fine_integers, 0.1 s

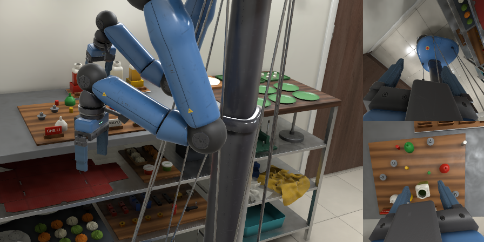R 487 -277 184, 28 -21 -94, -59 -81 1, 69. L 222 216 114, 0 0 -100, 0 -100 0, 94. Base. Camera -330 1157 673, 29 -88 -38, -94 -34 7
48742,-27722,18374,28393,-9163,5123,6852,22201,21625,11395,-31409,0,-6,9400,0,0,0

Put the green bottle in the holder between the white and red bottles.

48223,-26006,16349,28462,-9183,5038,6852,22190,21590,11380,-31412,0,-14,9400,2,6,5
